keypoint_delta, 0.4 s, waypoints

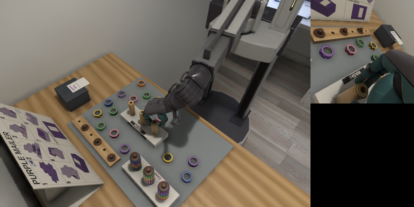R -9 696 480, 1 100 1, -94 1 34, 27, tips 14 26 122, 24 68 123, 6 68 123, -8 29 65, -17 31 56. Base. Camera 805, -1 77 64, 100 1 0

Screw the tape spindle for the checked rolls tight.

R501500501488501540508501459t501500500i499500500m500500500r499502509l499501510 B500500500
